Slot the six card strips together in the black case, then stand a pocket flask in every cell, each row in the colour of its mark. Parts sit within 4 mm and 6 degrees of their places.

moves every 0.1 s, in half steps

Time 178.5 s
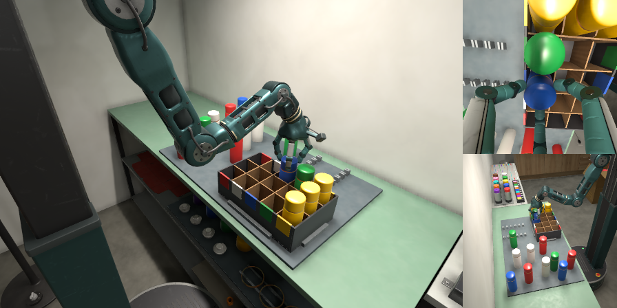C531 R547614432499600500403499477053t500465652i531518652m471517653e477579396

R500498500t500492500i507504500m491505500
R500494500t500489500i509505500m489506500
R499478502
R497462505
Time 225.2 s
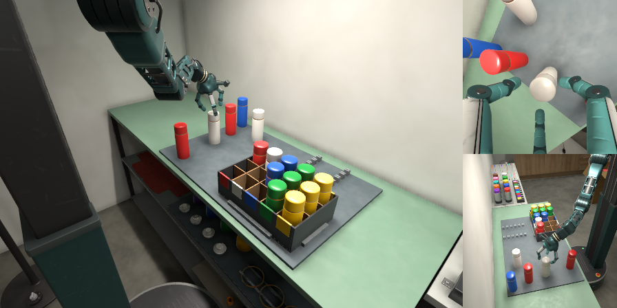C531 R480610534519597518430526434071t500456652i538522652m462522652e454555446

R499556502t500505500i496498500m504498500
R499536502t500505500i496498500m504498500
R500512500t500505500i496498500m504498500
Rt500505500i496498500m504498500
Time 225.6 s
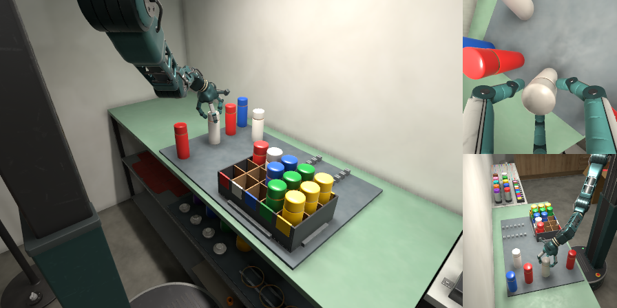C531 R480618534519597518430526434060t500462652i534519652m466520652e454554447

Rt500505500i496498500m504498500
Rt500505500i496498500m504498500
R500500500t500505500i496498500m504498500
Rt500499500i496498500m501499500
Rt500503499i496497499m504497499
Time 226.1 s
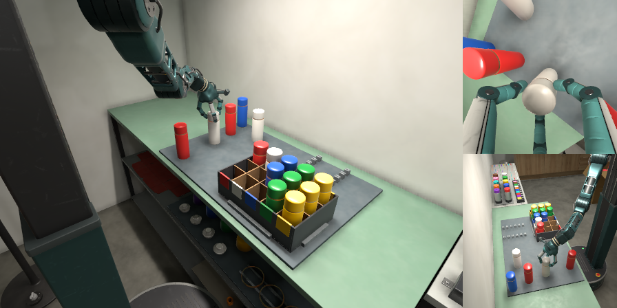C531 R480617534519597518430526434052t500466653i529517653m470518653e454554447

R500498500t500509497i489494496m511493496
R500492500t500515495i483490493m518490493
R501472498t500515495i482490493m518489493
R503448495500502500500
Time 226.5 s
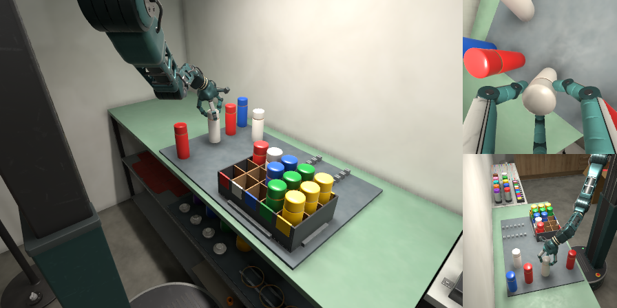C531 R480614534519597518430526434048t500469652i528516652m471517652e454555446

R509416482500506500500
R516392463500510500500
R529392434500516500500
R540408408498522499500
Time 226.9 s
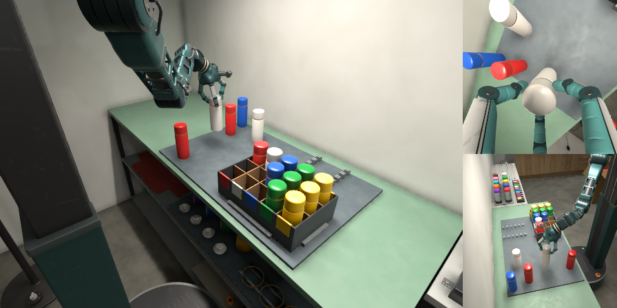C531 R484594524520597517424526440048t500469652i528516652m471517652e455560442

R549432388497528501500
R554448379497530501500
R556460374497532501500
R556464374498532499500
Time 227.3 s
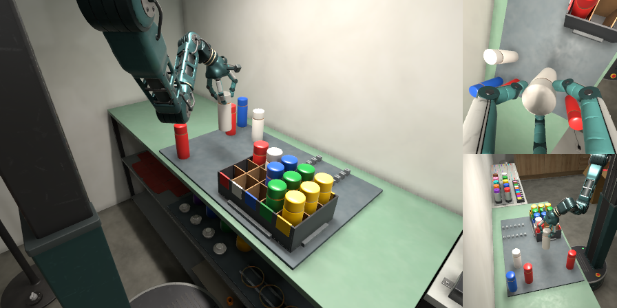C531 R495584500522597512413525457048t500469652i528516652m471517652e458568432

R557464372498534499500
R557462372497534501500
R556462374497532501500
R556462374498532499500
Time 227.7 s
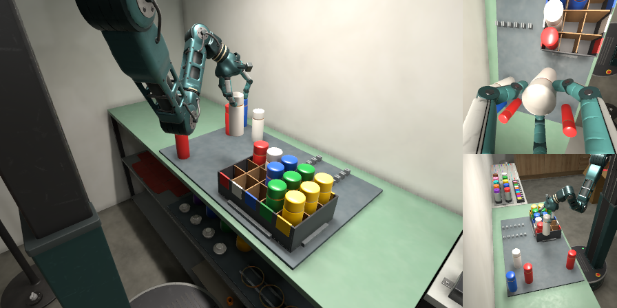C531 R506576474524597507406525477048t500469652i528516652m471517652e462573424

R556464374498534499500
R558462375497534501500
R559464373497534501500
R556470378497532501500
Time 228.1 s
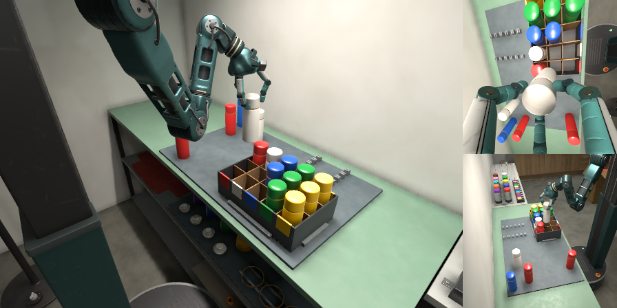C531 R517569449524597501403524499048t500469652i528516652m471517652e469574418

R548496395498528499500
R537530418498522499500
R521574452498512499500
R508602479
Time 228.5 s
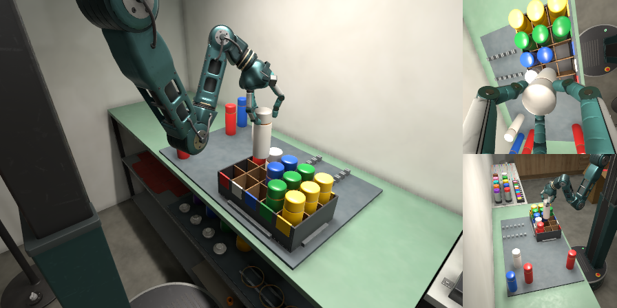C531 R524578434524597498404524511048t500469652i528516652m471517652e470578408

R500596496498502499500
R500568500
R501534503
hold
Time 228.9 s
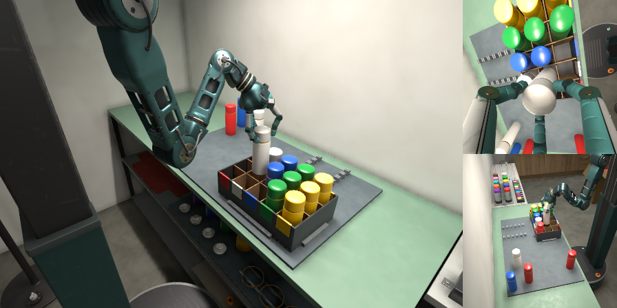C531 R524590434524597497404525511048t500469652i528516652m471517652e463582398

R500500500
hold
hold
hold
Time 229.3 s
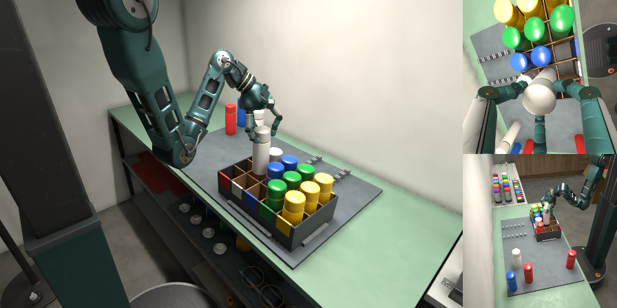C531 R524590434524597497404525511048t500469652i528516652m471517652e463582398

R501518498501500503500
R503542499
R501574498
R501592498
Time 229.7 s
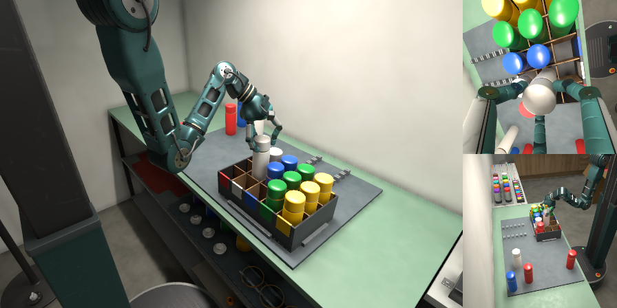C531 R524601434523597497403523511048t500469652i528516652m471517652e460583394

R499592497
R498574499
R499552502
R499532502
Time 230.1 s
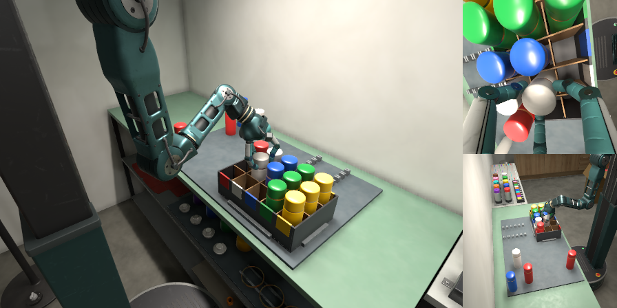C531 R524615434523597497403523511048t500469652i528516652m471517652e456584388

R500514500
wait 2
Rt500510497i487492495m513492495
Rt500503499i495497499m505497499
Rt500499500i501500500m499500500
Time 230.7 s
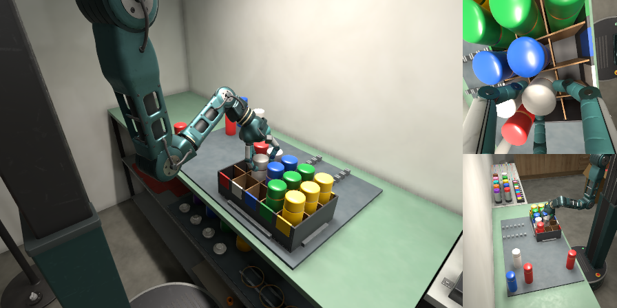C531 R524616434523597498403523511050t500467652i529517652m470517652e455584387

Rt500499500i501501500
Rt500499500i502501500m499501500
Rt500498500i502501500m498501500
Rt500494500i505503500m495503500
R500494500t500488500i509505500m490506500
R499476502m492504500
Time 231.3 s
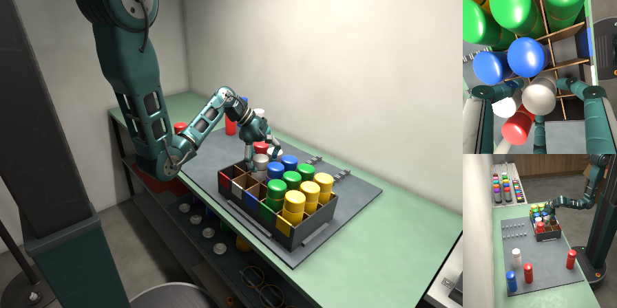C531 R524616434523597497403523511068t500458652i536521653m463521652e455584387

R494458508
R472454526502496501500
R447462546501492503500
R421474568499490502500
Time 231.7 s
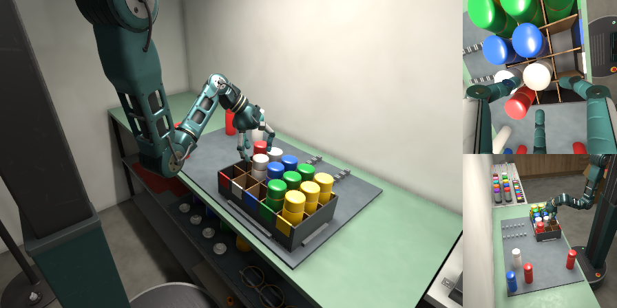C531 R517607440523597499403523508075t500454652i539523652m460523652e456584390

R405480583499488502500
R397486590498486504500
R397486590500486504500
R396486592500486504500
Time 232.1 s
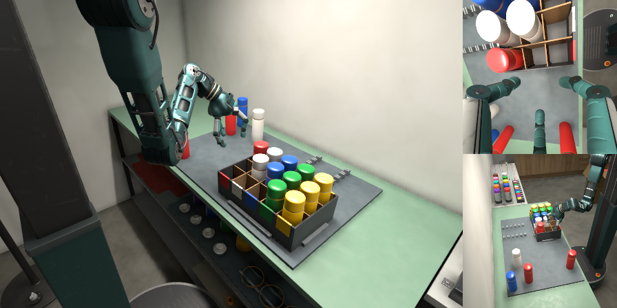C531 R496604458522598500402522499075t500454652i539523652m460523652e455582399

R399486591500486504500
R399486591500486504500
R397486590500486504500
R397486590501488503500
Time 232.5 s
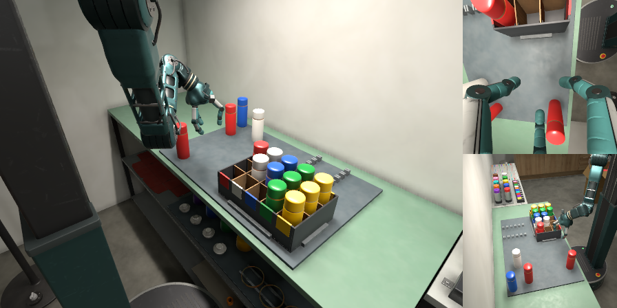C531 R475601477520598502403520489075t500454652i539523652m460523652e450578413

R399484591501488503500
R399484591500486504500
R401488586500486504500
R414502574501488503500
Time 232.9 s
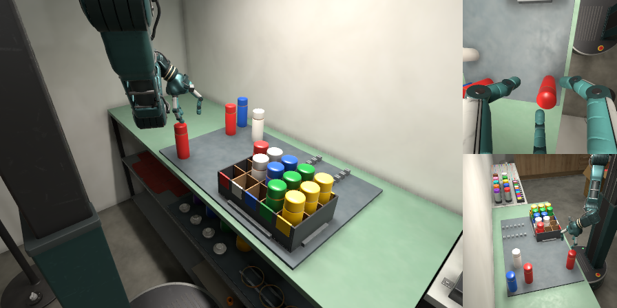C531 R454599495518598503404519480075t500454652i539523652m460523652e441570428

R435518557501492503500
R461534535501494503500
R485540513
R499530502
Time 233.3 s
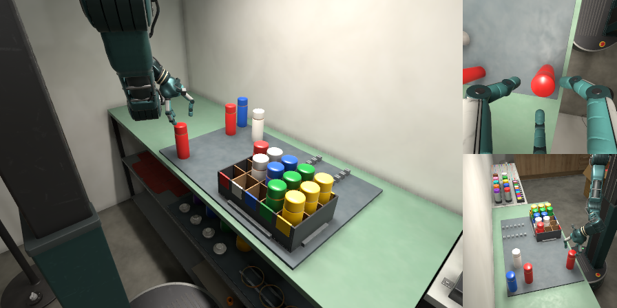C531 R447605501517598504404518477075t500454652i539523652m460523652e437566433

hold
hold
hold
hold
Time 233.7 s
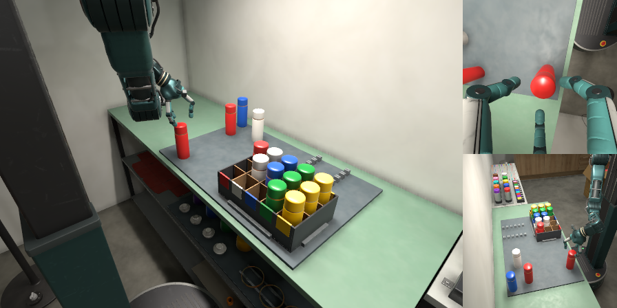C531 R447606502517598504404518477075t500454652i539523652m460523652e437566433

R500522500t500505500i496498500m504498500
R498542499
R498554499t500505500i496497500m504498500
R500550500t500505500i496497500m504498500
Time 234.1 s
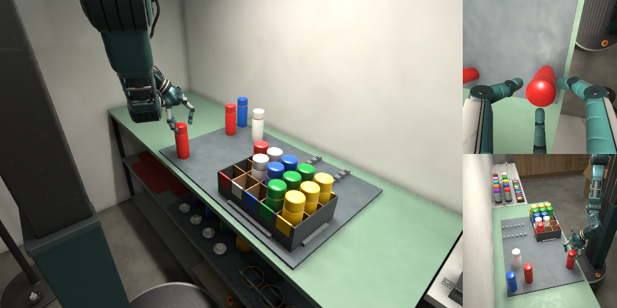C531 R447614501517598504404517477066t500459652i536521653m464521652e437567432

R500532500t500505500i496497500m504498500
Rt500505500i496497500m504498500
Rt500505500i496497500m504497500
Rt500505500i496497500m504497500
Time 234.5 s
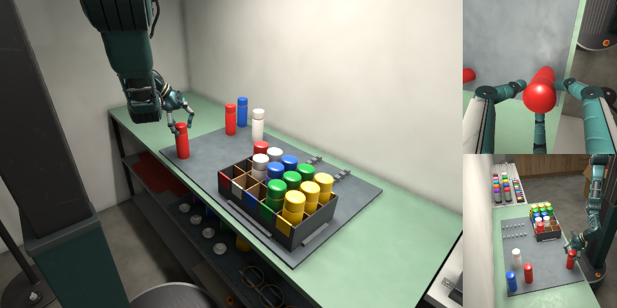C531 R447617502517598504404518477054t500466652i531518653m468518652e437567431

Rt500504500i496497500m504498500
Rt500499500i499499500m504498500
Rt500501500i499499500m501499500
Rt500507498i492495497m507496497
R500498500t500513496i485491494m514492495
R500492500t500516495i481489492m518490493
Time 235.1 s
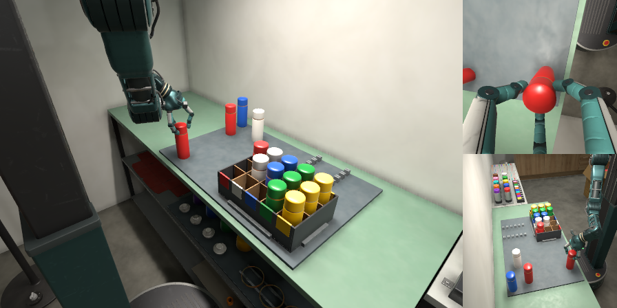C531 R447617501517598504404517477048t500468652i529516652m471516652e437567431

R504474497
R511458492500502500500t500514495
R535452473500506500500
R562454450500510500500
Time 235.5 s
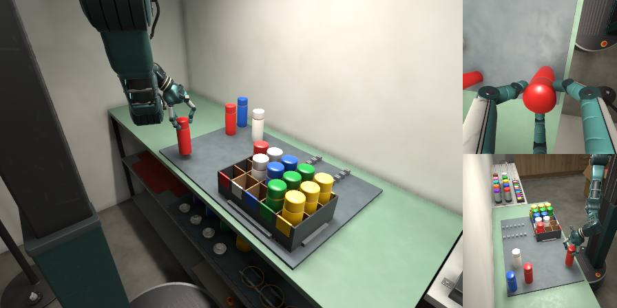C531 R451609498517598504404517480048t500469652i528516652m472516652e439568430

R584458432500512500500
R594460423500514500500
R599460419500514500500
R596460420498514499500
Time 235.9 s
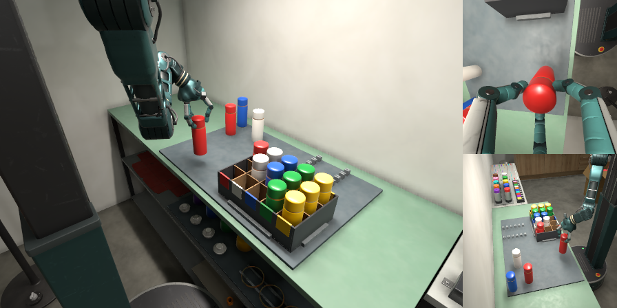C531 R471601482517599503402517489048t500469652i528516652m472516652e447575421

R595462422498516499500
R597462422498516499500
R600462421500514500500
R598462421498514499500
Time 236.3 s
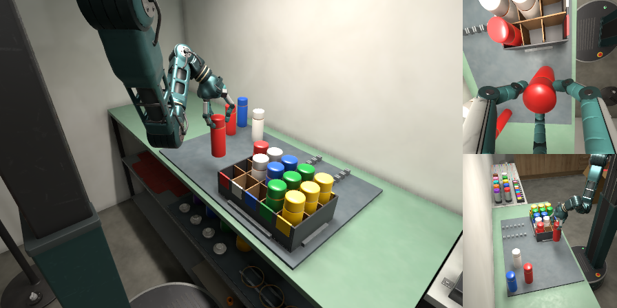C531 R490593466516599501401516499048t500469652i528516652m472516652e455578414

R598462421498516499500
R595462422498516499500
R587470431500514500500
R572482443499510497500
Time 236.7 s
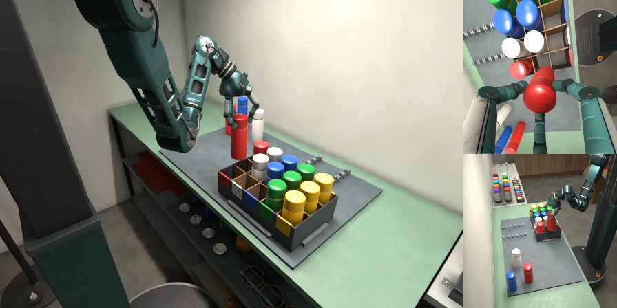C531 R509586451516599499402516510048t500469652i528516652m472516652e462579410

R547504463499506497500
R522522482
R507522495500502500500
hold
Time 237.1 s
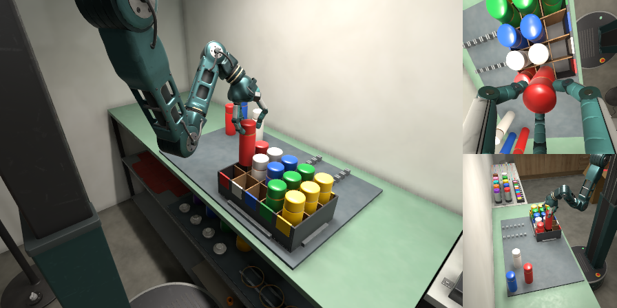C531 R513590447516599498402516512048t500469652i528516652m472516652e464580406

hold
R500498500
hold
hold
R500518500
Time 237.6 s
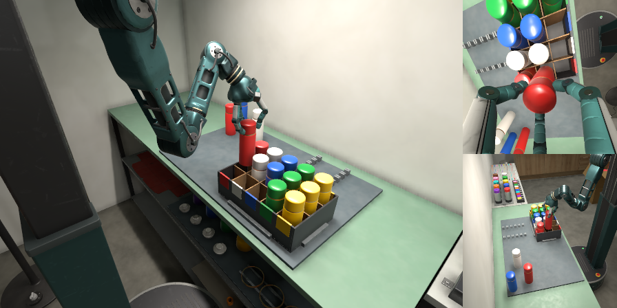C531 R514590447516599499402516512048t500469652i528516652m472516652e464580406

R501544498
R501574498499500502500
R501592498
R500592500
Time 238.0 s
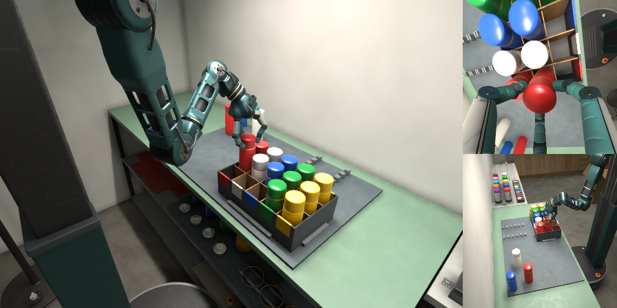C531 R514606447515599498402516512048t500469652i528516652m472516652e461582400

R500576500
R500552500
R500530500
R500514500
